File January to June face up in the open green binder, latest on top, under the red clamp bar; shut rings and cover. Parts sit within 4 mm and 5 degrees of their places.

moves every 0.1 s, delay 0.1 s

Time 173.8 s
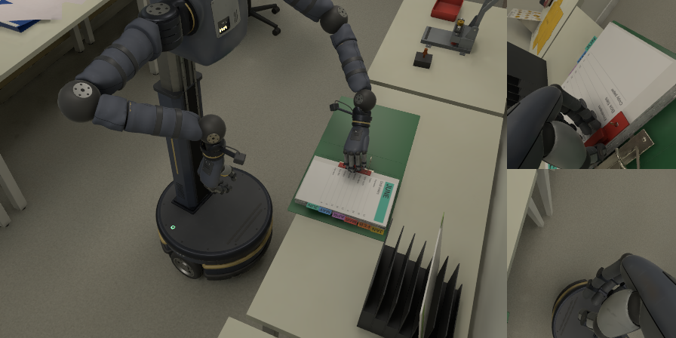C547 R483760479545579543443562445013t515533624i521561626m504561626r487562622l473563609e403676466 L584801534516597485546506589023t515474624i521436626m504436625r487441622l473438610e570720629

L501497502501499501500t500516500i500481500m500483500r501483500l500480498
L503499503502498503500m500488500r500486500
L503500504503498503500l501496499
L503500504503498503500i500499500l501500500
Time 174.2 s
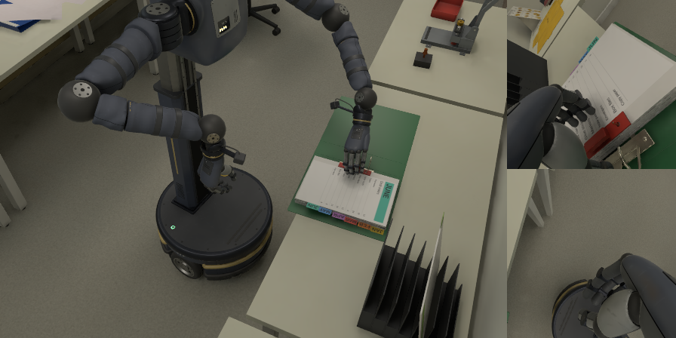C547 R483760479545579543444562445013t515533624i521561626m504561626r487562622l473563609e403676466 L585800535515598487545506589068t515495625i521412626m504413625r488415622l472410609e571718629

L503501504503498503500l500501500
L503501504503498504500l500499500
L503501505503499504500l500499500
L503501504503499503500l500501500
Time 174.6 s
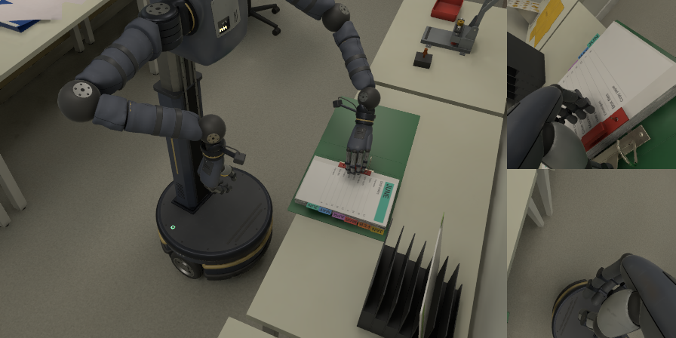C547 R483760479545579543443562445013t515533624i521561626m504561626r487562622l473563609e403676466 L586801537510599491542504591070t515496624i521411626m504411625r487410622l473410608e571717628

L503501504503498503500l500501500
L502501504502498503500l500499500
L502502504499499504500l500500501
L502504504496500504500l500501500
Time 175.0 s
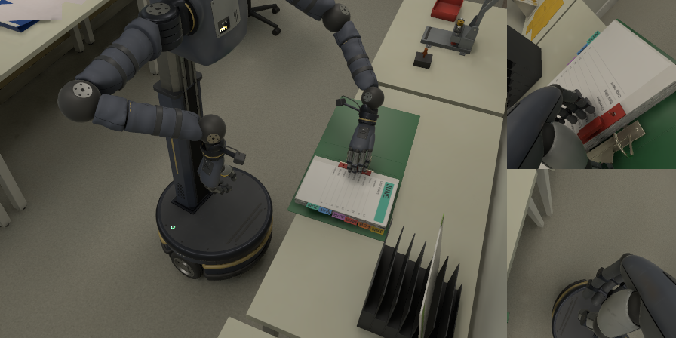C547 R483760479545579543444562445013t515533624i521561626m504561626r487562622l473563609e403676466 L587801538506600495540502592070t515496624i521411626m504411625r487410622l473409608e572717627

L501505504493500504500l499500500
L501506503491499504500l499498499
L502506503490500504500
L501506503490500503500t500496500i500504500m500504500r500503500l500502500
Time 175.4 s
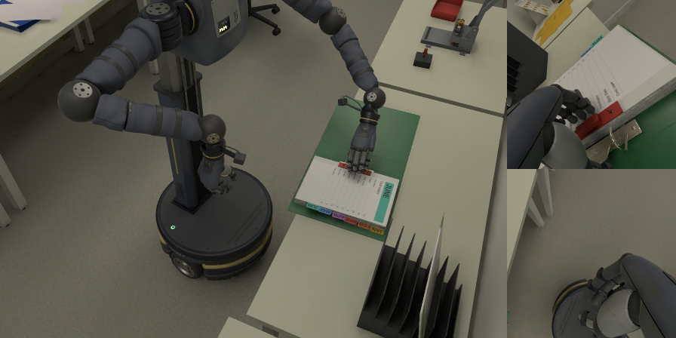C547 R483760479545579543444562445013t515533624i521561626m504561626r487562622l473563609e403676466 L587803540500599486539513591070t515496624i521411626m504411625r487410622l473411609e568722629

L500504502492500502500t500488500i500511500m500512500r500511500l500509500
L500503501495500502500i500511500m500512500
L500501499497500502500t500501500i500499500m500499500r500505499l499501499
Lt501495500i499500500m500498500r500501499
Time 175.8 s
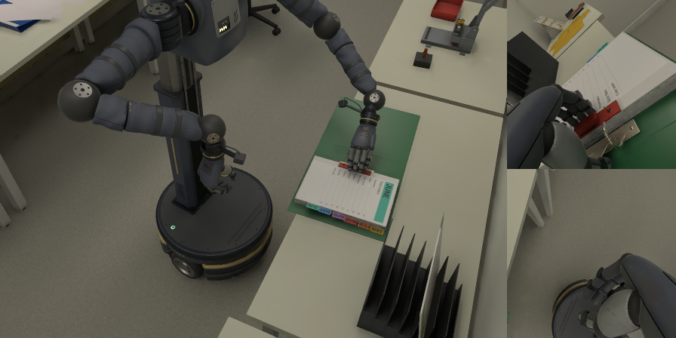C547 R483760479545579543443562445013t515533624i521561626m504561626r487562622l473563609e403676466 L587804540495597475538525589056t515489625i521418626m504418626r487417622l473420610e565727630

L500501500t501493500r500501499
L500500499t501489499i500506499m500504499l500502499
L499498497502500499500t500489499i500508499m500505499l500503499
L499497496504500498500t500489498i500509499m500506499r500503500l500504500
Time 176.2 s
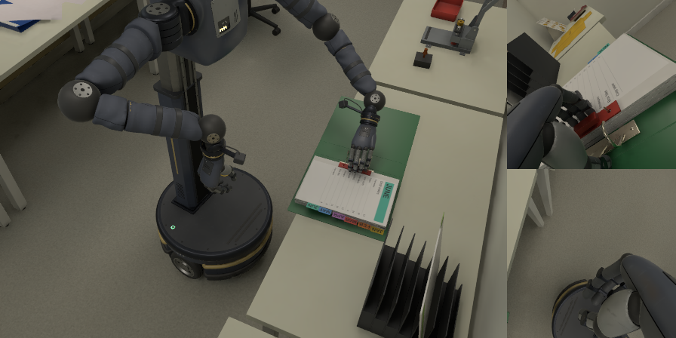C547 R484760479545579543443562445013t515533624i521561626m504561626r487562622l473563609e403676466 L587805539494596474538526589054t515486625i521417625m504417625r487417621l472418610e564727630

L499497496505500498500t500489498i500510499m501507499r500502500l500504500
L499497497506500497500t500489498i500510499m501507499r500502500l500505500
L499498499505500498500t501491499m500506500r500502500l500505500
L500498499503500499500t500509502i500499501m500500501r500504500l500498500
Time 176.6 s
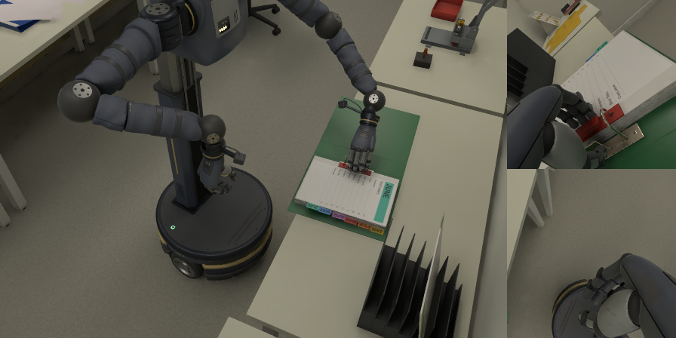C547 R483760479545579543444562445013t515533624i521561626m504561626r487562622l473563609e403676466 L587804538497598479538520590036t516475623i521424625m504423624r487420621l472423609e566725629

L500499500502500499500t499511502i500498501m500498501
Lt499511502i500498501
Lt500503500m500499500
Li500499500
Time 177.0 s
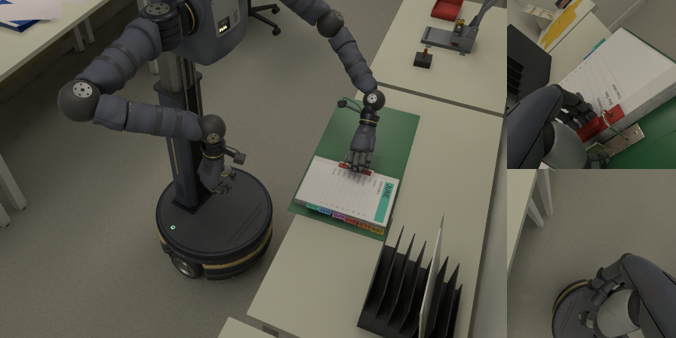C547 R483760479545579543444562445013t515533624i521561626m504561626r487562622l473563609e403676466 L587803538499599484539515591046t515484625i521424626m504424625r487423621l473422609e567724628

L500499500t500498499
L500492501t500499500e506493504
L500482501t500499500i500501500
L501469501
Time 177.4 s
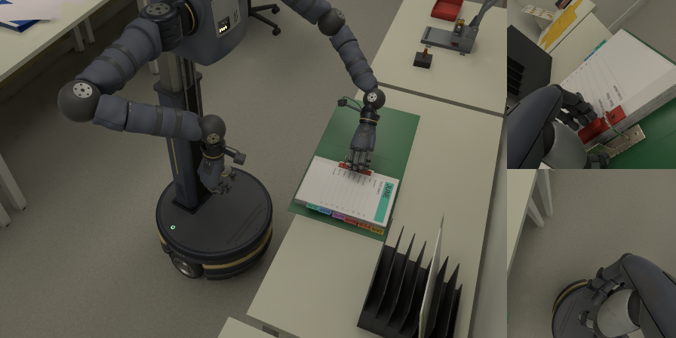C547 R483760479545579543443562445013t515533624i521561626m504561626r487562622l473563609e403676466 L587801538499599484539515591045t515483624i521423626m504423625r487423621l473422609e568722629

L500462501
L499465500
L499474498
L499486498
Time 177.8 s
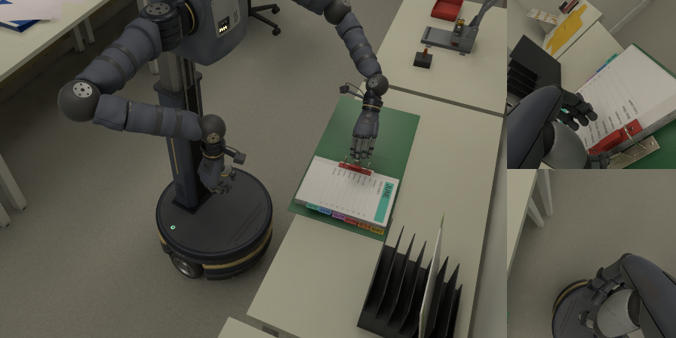C547 R483760479545579543444562445013t515533624i521561626m504561626r487562622l473563609e403676466 L587787538499599484539515591044t515483624i521424626m504423625r487424621l473422609e573715635

L500496500
hold
hold
L503500504499495500500t500496500i500505500m500504500r500504500l500505500e502496506
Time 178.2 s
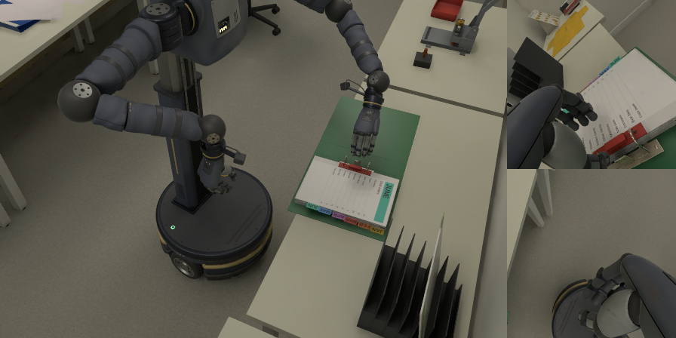C547 R483760479545579543443562445013t515533624i521561626m504561626r487562622l473563609e403676466 L587785538499599484539515591044t515483624i521424626m504423625r487424621l473422609e574713636

L507500510499489500500t500495500i500506500m500505500r500505500
L513501519498482499500t500495500i500506500m500505500l500505500
L516502526497477498500t500495500i500505500m500505500r500504500l500505500
L514502528496479498500t500496500i500504500m500505500r500504500
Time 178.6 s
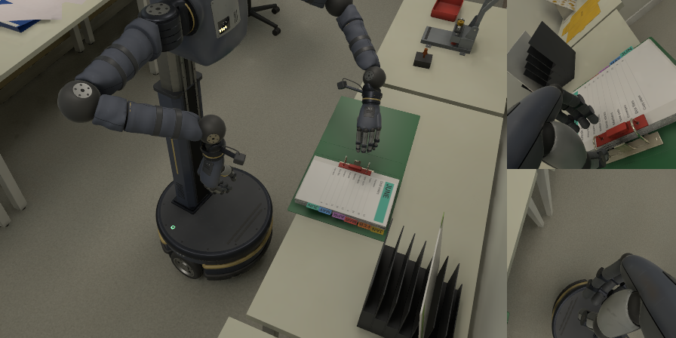C547 R483760479545579543444562445013t515533624i521561626m504561626r487562622l473563609e403676466 L591785543504598482520517596034t515478625i521430626m504428625r487428621l473427609e575711642

L511501526496483498500t500499500i500502500m500501500r500504500
L508502524497485498500t500494499i500504499m500502500
L507502523496485498500t500498500i500501500m500501500
L506503528495484498500t500493498i500504499m500502499
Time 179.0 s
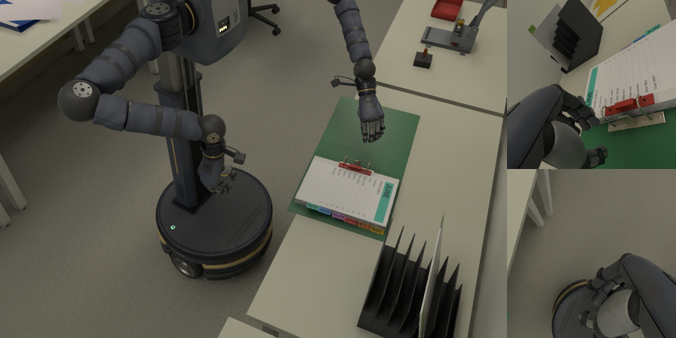C547 R483760479545579543444562445013t515533624i521561626m504561626r487562622l473563609e403676466 L596785554512597479496522597025t515473624i521434625m504432625r487433621l473430609e575706655

L507503534494483497500t500501500i500498500m500501500
L508503539494483496500
L506504541493484495500
L503506542493485495500
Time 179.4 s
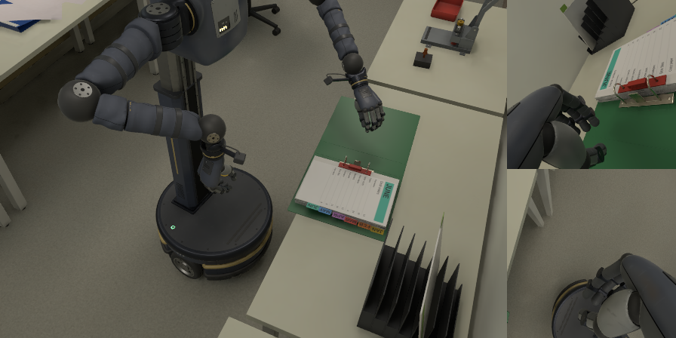C547 R483760479545579543444562445013t515533624i521561626m504561626r487562622l473563609e403676466 L599787569522594474474531591025t515473624i521433625m504433625r487433621l473430609e562716671

L500507543492486494500
L497508545491488494500
L494509549490489494500
L489511553487490493500
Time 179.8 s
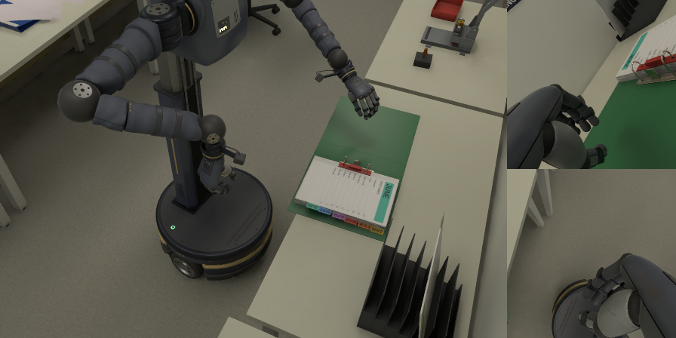C547 R483760479545579543444562445013t515533624i521561626m504561626r487562622l473563609e403676466 L600789587534588467461545580025t515473624i521433625m504433625r487433621l473430609e539727684

L482515557485491492500
L473517558484494492500
L467517556483498493500
L465518551482502494500
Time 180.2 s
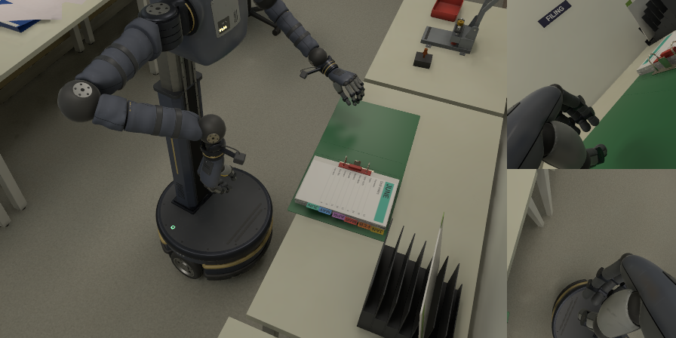C547 R483760479545579543444562445013t515533624i521561626m504561626r487562622l473563609e403676466 L591794611546575453459565564025t515473624i521433625m504433625r487433621l473430609e512731692

L464520544482504495500
L471522532485504497500
L484524518488503497500
L497525506491502496500
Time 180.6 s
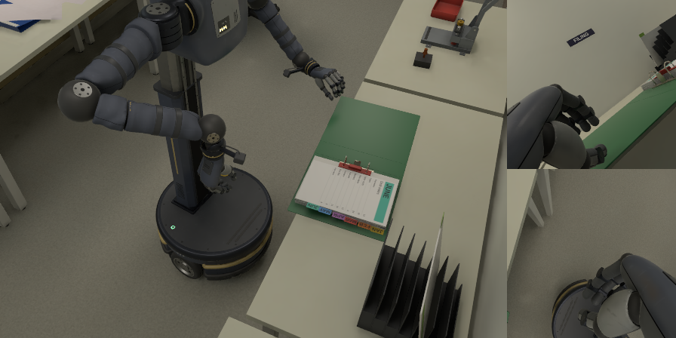C547 R483760479545579543444562445013t515533624i521561626m504561626r487562622l473563609e403676466 L578801627548559435466581549025t515473624i521433625m504433625r487433621l473430609e504732692

L506525498494501496500
L513520493496500498500
L518513491498500499500
L518506493499500499500
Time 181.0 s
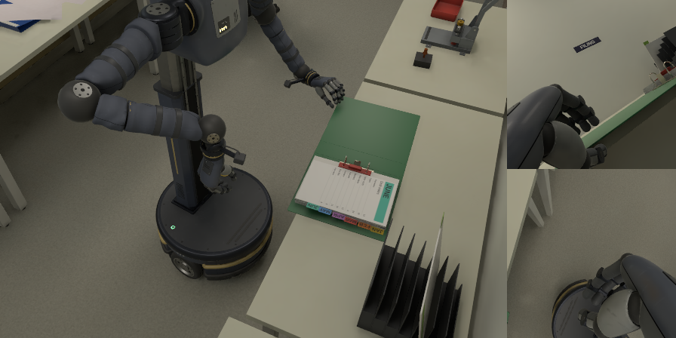C547 R484760479545579543443562445013t515533624i521561626m504561626r487562622l473563609e403676466 L582810626549551429471586541025t515473624i521433625m504433625r487433621l473430609e511741680

L514502494
L509501497
hold
hold
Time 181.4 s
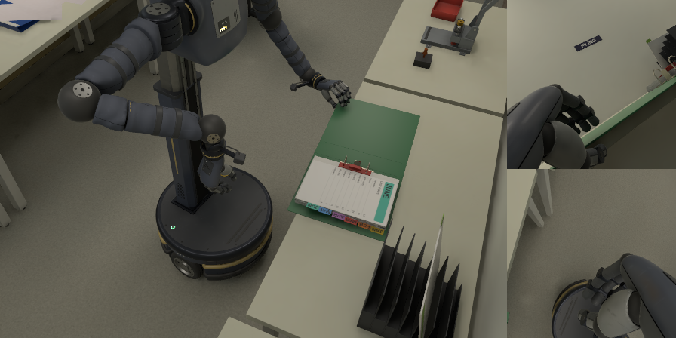C547 R483760479545579543443562445013t515533624i521561626m504561626r487562622l473563609e403676466 L587811624550550429471587541025t515473624i521433625m504433625r487433621l473430609e517744675

L499499500
L500495499501500497500
L500489498503501494500
L499477495505501488500
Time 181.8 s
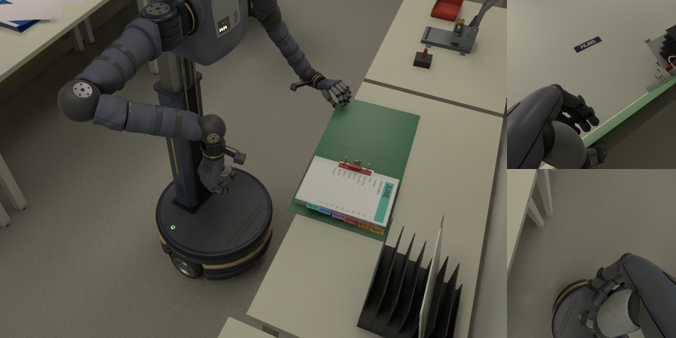C547 R483760479545579543443562445013t515533624i521561626m504561626r487562622l473563609e403676466 L587810624551549430474587542026t515473624i521433625m504433625r487433621l473430609e516744675

L497465491507502483500t500499500
L494455486509504479500
L492451482510506478500t499500500i500503500m500503500r500503500l500503500
L489452476511508477500t500493499m500502500r500505500l500506500
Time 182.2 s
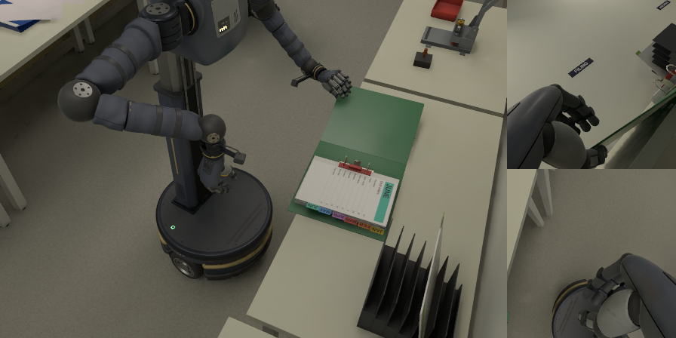C547 R484760479545579543444562445013t515533624i521561626m504561626r487562622l473563609e403676466 L586797620559544432494586551027t515475624i521433625m504433625r487433621l473430609e510738685

L487455471511509477500t501483496i500507498m500504499
L486460466512508478500t503474492i500511497m500505498
L485465463512506478500t502481493i500508497m500504498
L483472462512505477500t501491497i500505499m500504499r500504500l500503500
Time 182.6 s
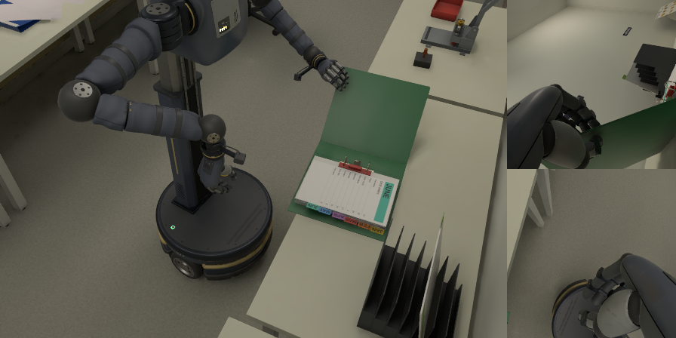C547 R484760479545579543443562445013t515533624i521561626m504561626r487562622l473563609e403676466 L580776607565535433531569565002t516457620i521442623m504439624r487438621l473436609e507730694

L482479462513504477500t499517506i500493503m500497502r500498500l500497500
L482485461513504477500t499521506i500492503
L483489461513505478500t500521505
L484494461513507479500t500513502i500498500
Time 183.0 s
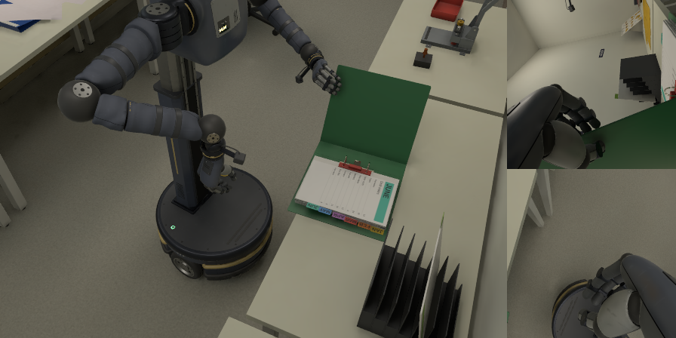C547 R483760479545579543444562445013t515533624i521561626m504561626r487562622l473563609e403676466 L574767592571525434552545573016t515468624i521437626m504437625r487437621l473434609e506730694

L485498463514508480500t500506501
L487500467513507481500t500501500i500501499
L488502471512506483500t500495500
L489504474512505484500t500492499
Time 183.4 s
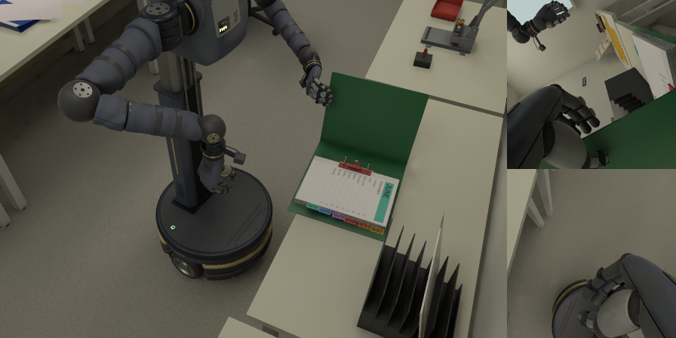C547 R483760479545579543443562445013t515533624i521561626m504561626r487562622l473563609e403676466 L567766576571516431568511573030t515481626i521435625m504436625r487436621l473433609e513731692

L490505477511504485500t500492499
L490506478511503486500t500494499
L491506478511504486500t500497499
L491506479510504486500
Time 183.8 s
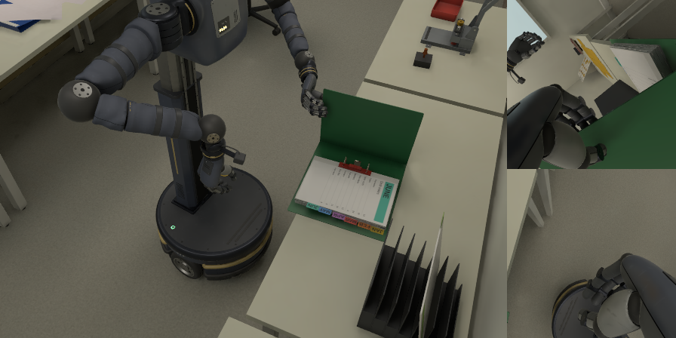C547 R483760479545579543444562445013t515533624i521561626m504561626r487562622l473563609e403676466 L562768565570511430571480568021t515472625i521435625m504436625r487436621l473433609e525731688

L492507479511505486500
L491508478512506485500e553486474
L491509477514507483500e549488468
L488510475516508482500
